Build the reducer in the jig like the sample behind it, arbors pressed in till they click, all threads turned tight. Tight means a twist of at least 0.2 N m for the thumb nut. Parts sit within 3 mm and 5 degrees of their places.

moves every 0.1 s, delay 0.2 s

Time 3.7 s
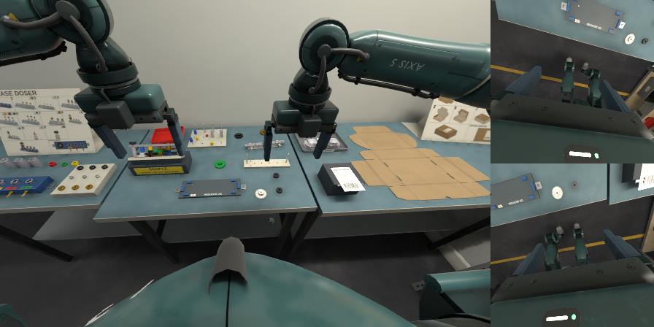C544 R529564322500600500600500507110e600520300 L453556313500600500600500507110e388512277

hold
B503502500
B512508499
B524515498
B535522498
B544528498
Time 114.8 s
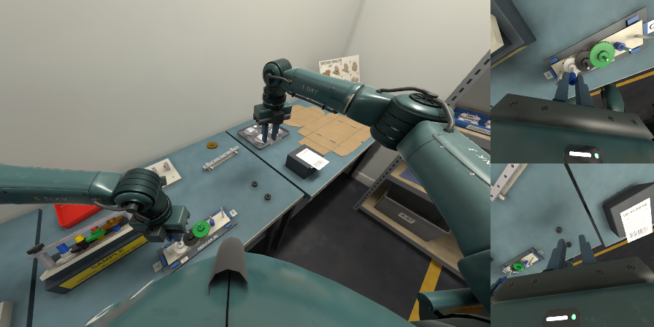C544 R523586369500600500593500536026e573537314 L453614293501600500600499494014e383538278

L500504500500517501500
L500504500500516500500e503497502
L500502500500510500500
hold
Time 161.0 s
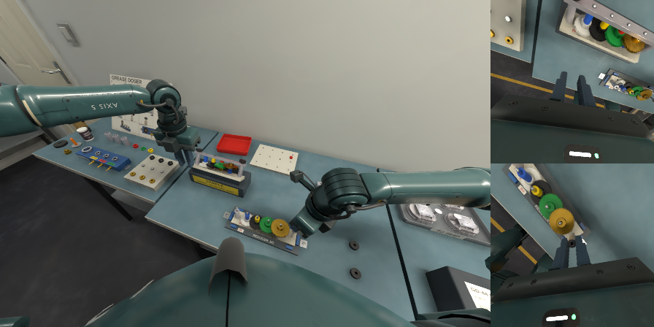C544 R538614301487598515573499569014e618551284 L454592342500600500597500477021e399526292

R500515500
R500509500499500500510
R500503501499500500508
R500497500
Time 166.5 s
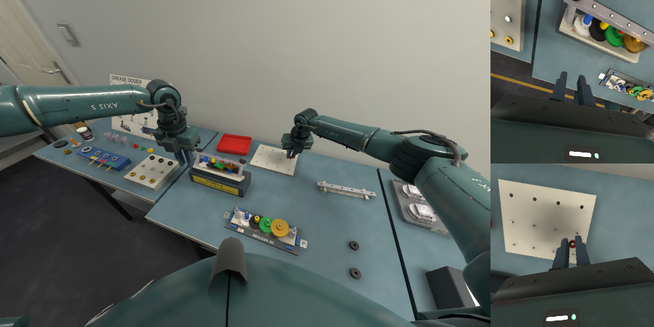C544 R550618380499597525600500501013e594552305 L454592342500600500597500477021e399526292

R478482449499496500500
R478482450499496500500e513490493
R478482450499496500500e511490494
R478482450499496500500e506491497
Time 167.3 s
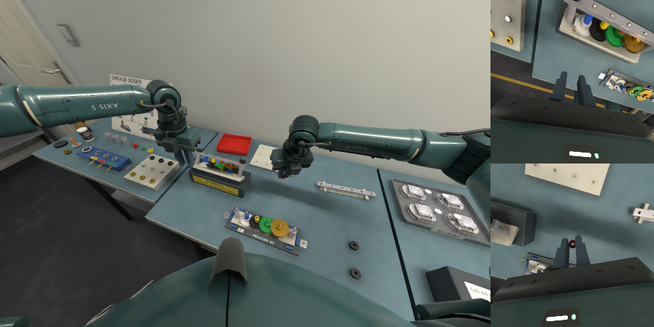C544 R532603338497597524599500511013e603546300 L454593342500600500597500477021e399526292

R478486450499496500500
R478494451499496500500
R481509459499496500500
R489530477
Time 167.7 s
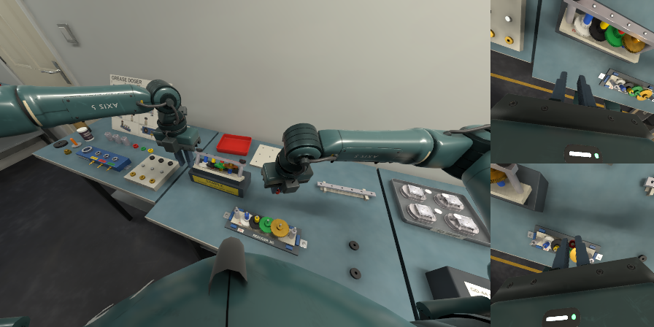C544 R523597318496597524599500517013e599545303 L454593342500600500597500477021e399526292

R497541493
R500536500
R500522501
R500510500
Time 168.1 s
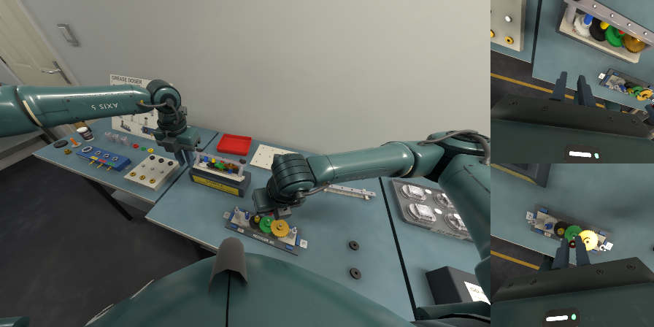C544 R519609309496597523598500520013e596552304 L454593342500600500597500477021e399526292

hold
hold
hold
R499502501
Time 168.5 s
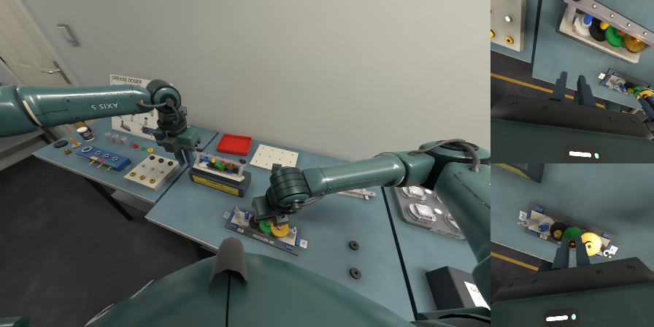C544 R519613309495597523598500520013e596554303 L454592342500600500597500477021e399526292

R499505501501498500500
R499505500501493500500
R499504500500487500500
R500503500500484500500
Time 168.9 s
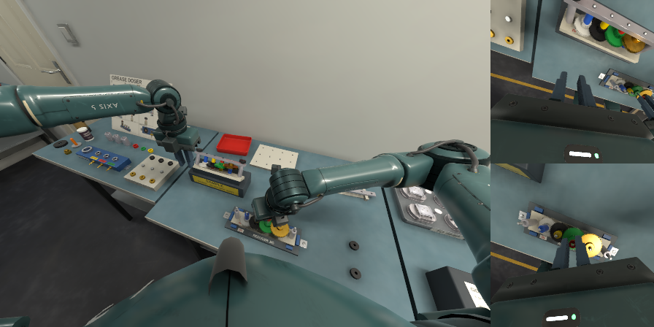C544 R519615309494597524597500524013e596554303 L454593342500600500597500477021e399526292

R500503500500483500500
R499503499500483500500
R499503500500485500500
R500502500500491500500
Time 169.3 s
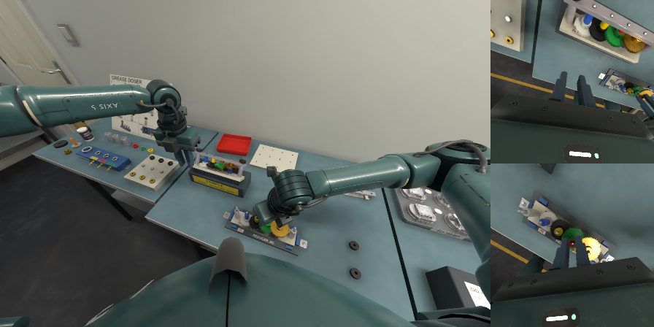C544 R518616309489597522589500546013e598553302 L454593342500600500597500477021e399526292

hold
R500500500500499500500
hold
hold
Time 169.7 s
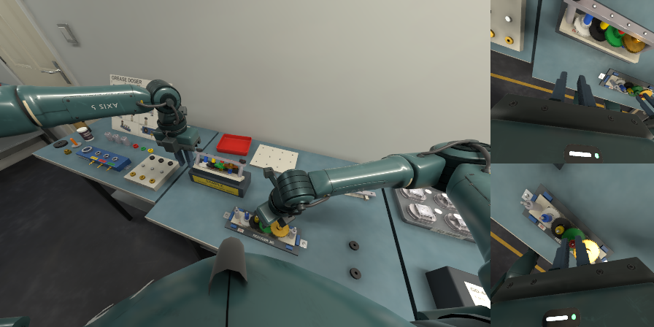C544 R518616309487597521584500554013e599553301 L454593342500600500597500477021e399526292

R500504500
R500508500
R500509500
R500507500500500500510
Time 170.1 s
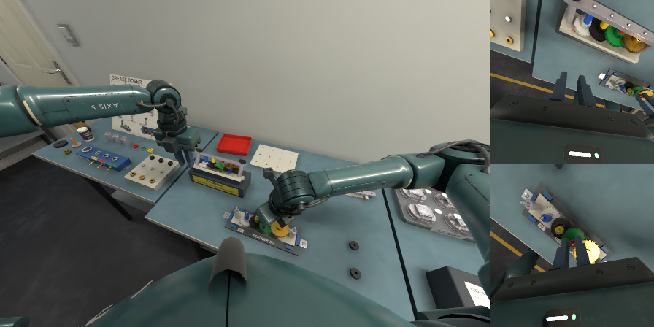C544 R518618309487597521584500554013e599554301 L454593342500600500597500477021e399526292

R500503500500500500508
R500497500
R500488500500502500500
R501481500500504500500
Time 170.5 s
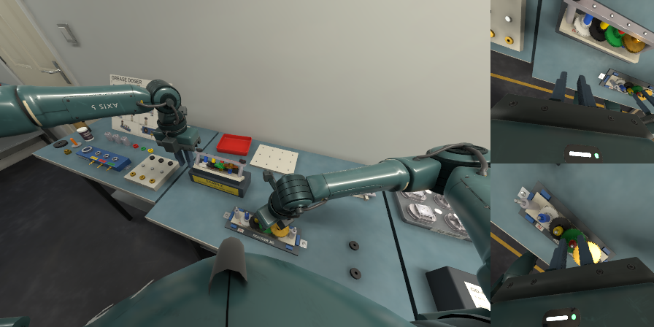C544 R518619309487597521584500554021e599554301 L454593342500600500597500477021e399526292

R503482501499510499500
R507487503498516499513
R512492506498519499500
R517494508498519499500
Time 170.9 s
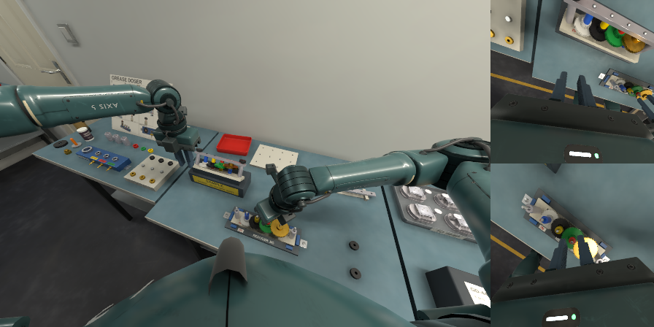C544 R520613310491597521591500542026e599551302 L454593342500600500597500477021e399526292

R522497510498519500500
R526499512498519500500
R530501514498519500500
R531502515498519499500
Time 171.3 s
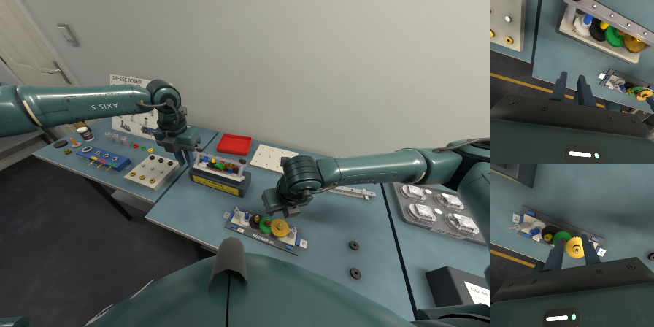C544 R529611314497598520599500515034e605550298 L454593342500600500597500477021e399526292

R530503513498519500500e516494486
R528503512498519500500
R526503512498519500500
R525503512498519500500
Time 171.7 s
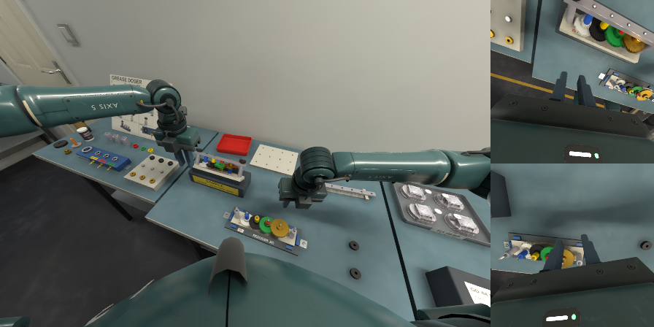C544 R541612319502599517599500488034e612548292 L454593342500600500597500477021e399526292

R525503511498519500500
R526502511499519500500
R526502511499519501500
R525503512498519501500
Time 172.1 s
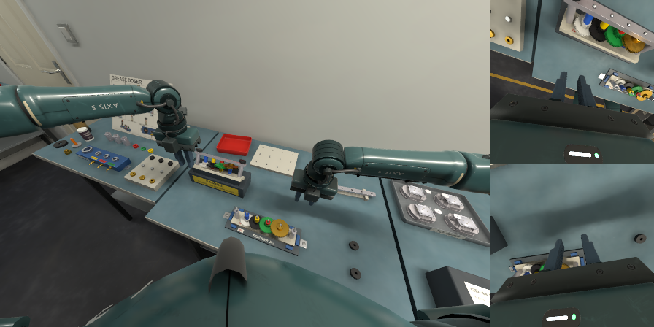C544 R552613324506599513592500461034e616548288 L454593342500600500597500477021e399526292

R525503512498519501500
R525503512498519501500
R525503511499519501500
R525503511499519501500
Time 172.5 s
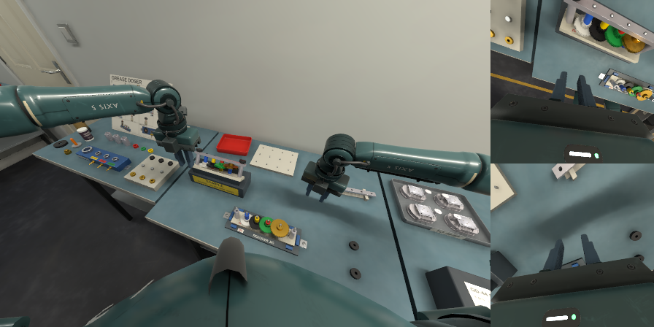C544 R562614329507599509578500437034e620548283 L454593342500600500597500477021e399526292

R525502512499519501500
R525502512499519502500
R524503511499519502500
R525503511499519501500
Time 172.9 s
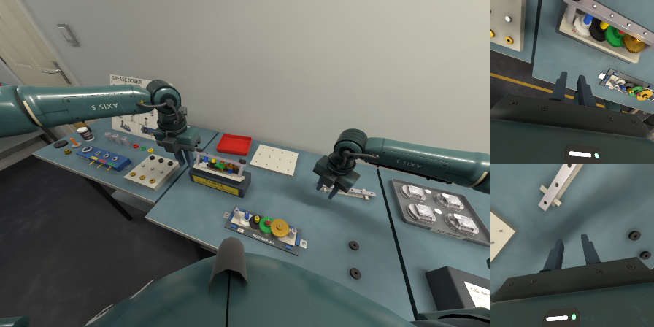C544 R573615334507600505558500418034e622547280 L454593342500600500597500477021e399526292

R525503512499518501500
R525503513499518502500
R527503513500519502500
R530504514500519502500
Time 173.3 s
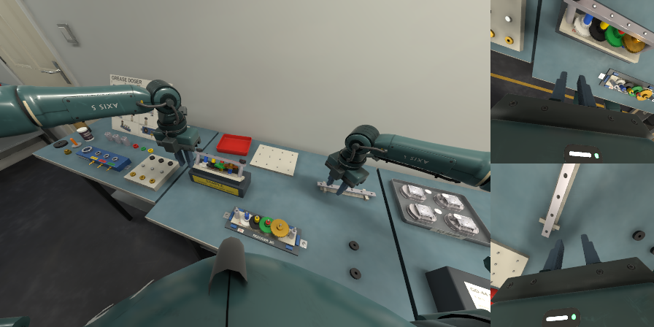C544 R583616339505600502534500406034e623548278 L454593342500600500597500477021e399526292

R530505514500519502500
R527507513500519501500
R521508511500519501500
R516509509500519502500
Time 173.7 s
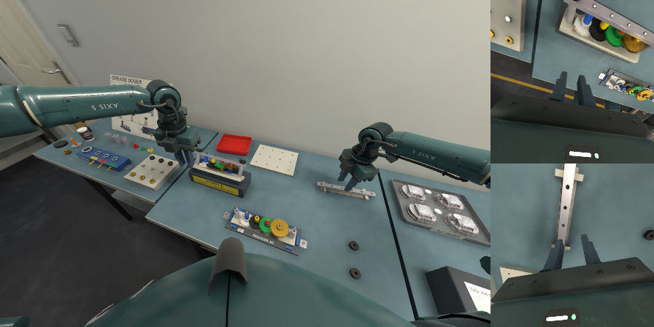C544 R595619344503600500506500400034e624548277 L454593342500600500597500477021e399526292

R511509506500518502500e499501501
R507510503501516501500e499500502
R503510502501512501500
R501511501500507501500
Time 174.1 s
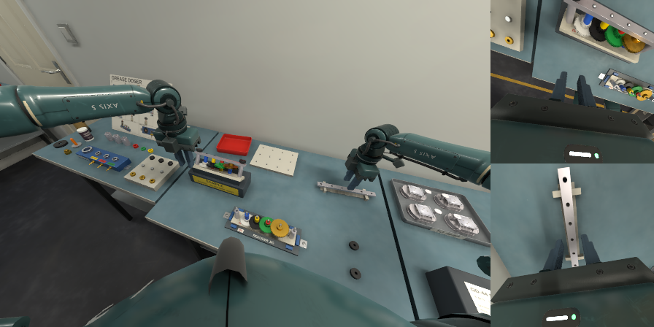C544 R600622347500600500480500402034e623549278 L454593342500600500597500477021e399526292

R500507500
hold
hold
R500500500
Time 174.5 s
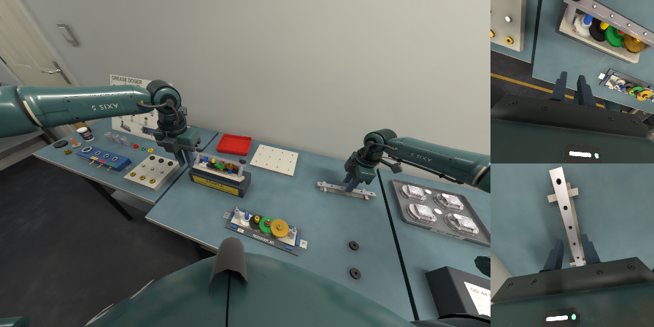C544 R600625347499600500474500403034e623550279 L454593342500600500597500477021e399526292

hold
R500505500
R500513499500500499500
R500516499
R500512499
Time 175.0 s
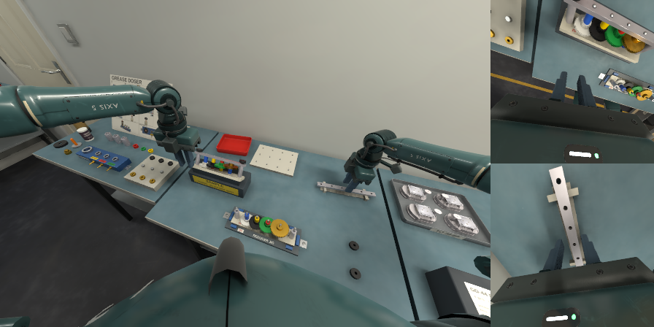C544 R600628347500600500474500403034e622551279 L454593342500600500597500477021e399526292

R500506500
hold
hold
R500500500500500500466
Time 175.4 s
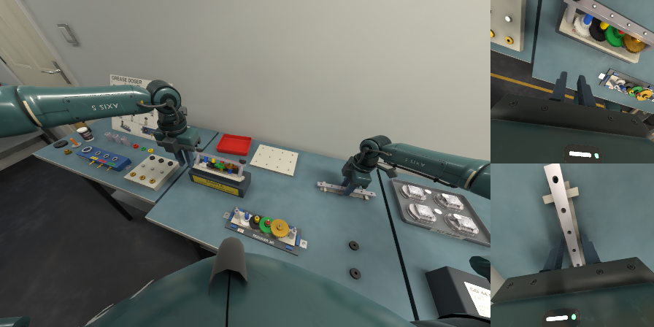C544 R600631347500600500474500403034e622552279 L454593342500600500597500477021e399526292

hold
hold
hold
hold
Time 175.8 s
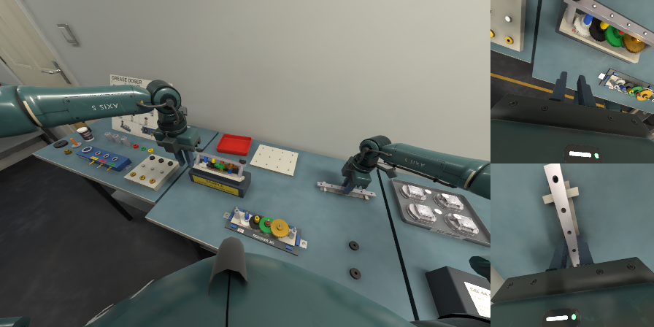C544 R600631347500600500474500403018e622552279 L454593342500600500597500477021e399526292

hold
R500499500
R500494500500497500500
R499489500500493500500
R497487499500487500500
R494488497500483500500
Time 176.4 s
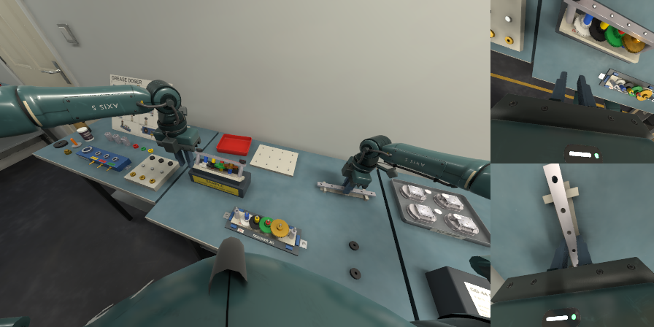C544 R600630347500600500477500403017e622551279 L454593342500600500597500477021e399526292

R491490496500481500500
R488491494500481500500
R484491493500481500500
R481491492500481500500
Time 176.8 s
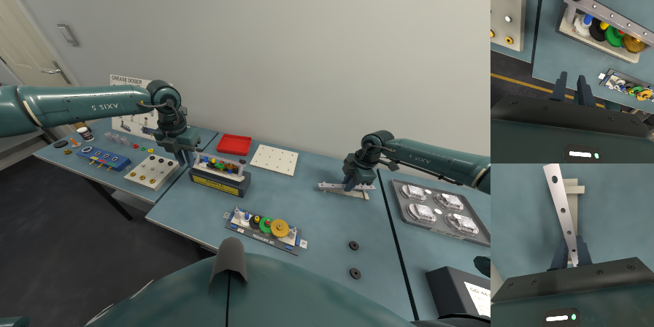C544 R598625345500600500501500400017e623550278 L454593342500600500597500477021e399526292

R477492490499481500500
R475493489499481500500
R474494489500481500500
R476494489500480501500
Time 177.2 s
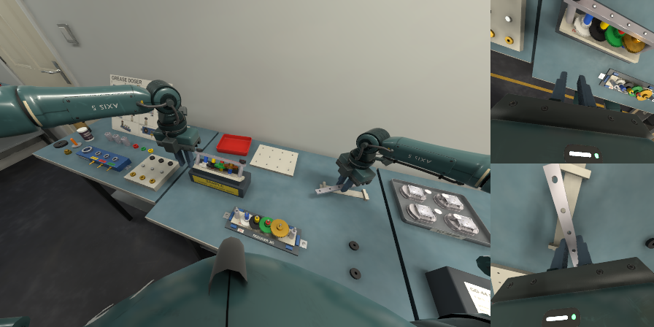C544 R589622342501600500529500404017e623549278 L454593342500600500597500477021e399526292

R477495489500480501500
R479495491500481500500
R479496491500481500500
R479495491499481500500
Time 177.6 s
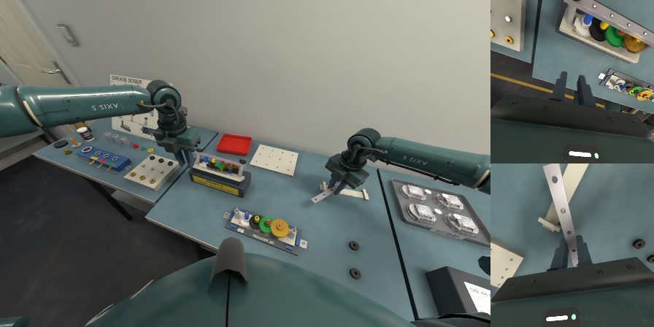C544 R579620337500600500555500416017e623549279 L454593342500600500597500477021e399526292

R479495490499481500500e496497507
R480495491500481500500e496496507
R479496491500481500500
R479496491500481500500
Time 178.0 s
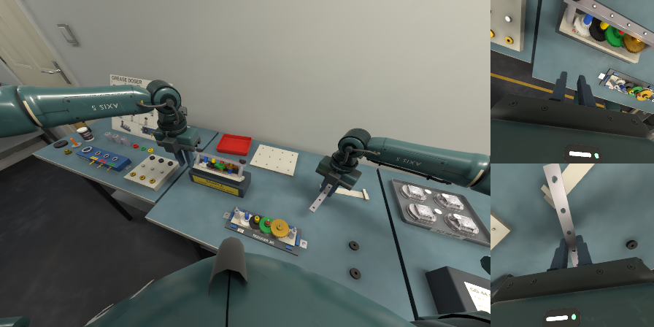C544 R570617333500600500575500434017e621548281 L454593342500600500597500477021e399526292

R479496491500481500500
R479495491500480500500
R479495490500480500500
R480495490500481500500
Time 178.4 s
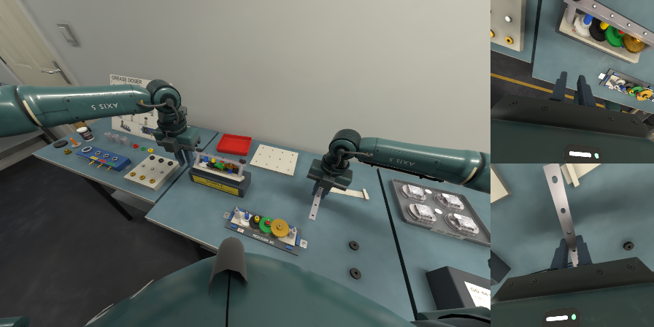C544 R562616330501600500591500458017e619548284 L454592342500600500597500477021e399526292

R480495491499481500500
R480495491499481500500
R479496491500481500500
R479496491500481500500
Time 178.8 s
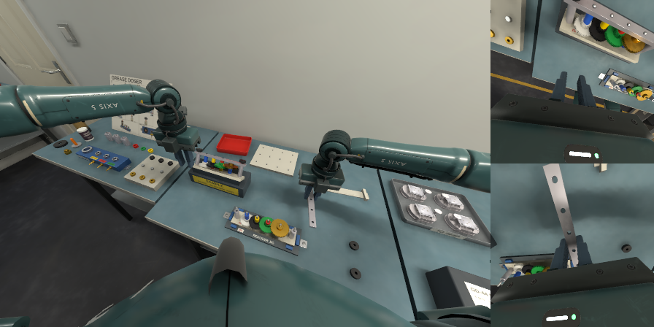C544 R553614326501600500599499485017e616548288 L454592342500600500597500477021e399526292

R479496491500481501500
R479495491500481501500
R480495490500481500500
R479495491500480500500
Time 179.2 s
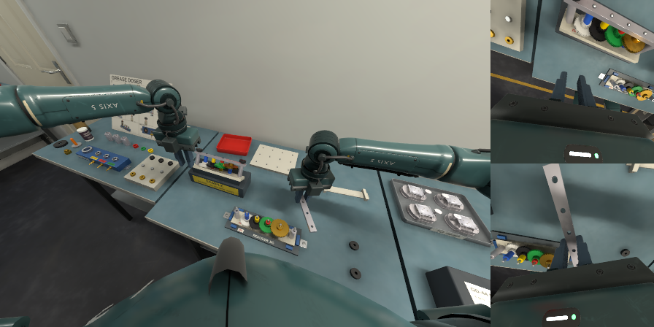C544 R545612322500600500599500513017e612549292 L454592342500600500597500477021e399526292

R480496491500480500500
R479495491500481500500
R477495489500481500500e483496514
R475495489500481500500
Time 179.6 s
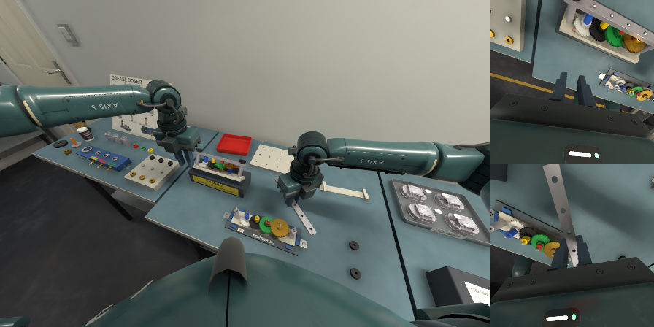C544 R536610318500600500592499540017e606549297 L454592342500600500597500477021e399526292

R475496488500481500500
R475496489500481500500
R478498490500480500500
R481500492500480500500
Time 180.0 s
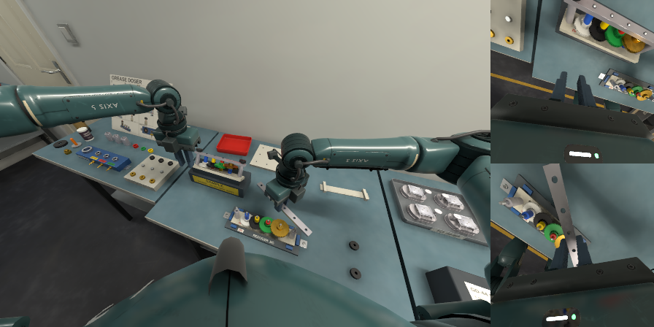C544 R526608314501600501577499564017e598548303 L454593342500600500597500477021e399526292

R485502493500481500500
R488504495500481500500
R492505496500482500500
R495507497500483500500
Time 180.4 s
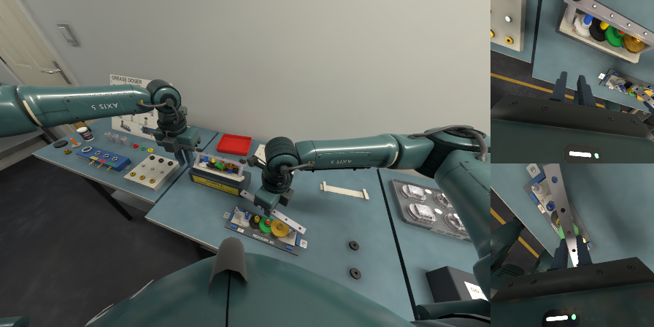C544 R518609311501600501556499583017e592548307 L454593342500600500597500477021e399526292

R498509499500488500500
R499510500500494500500
R500506500
R500502500500499500500
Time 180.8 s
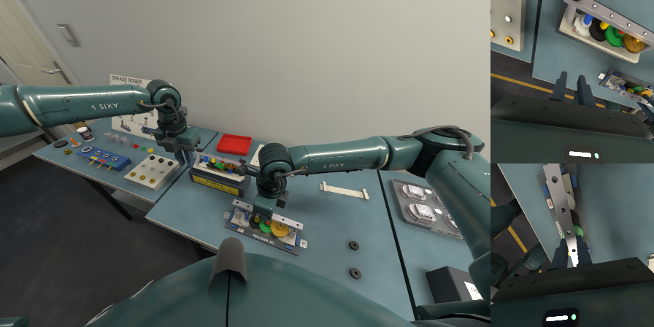C544 R516612310501600501538499593017e590550307 L454592342500600500597500477021e399526292

hold
hold
R499500500
R498501499500501501500
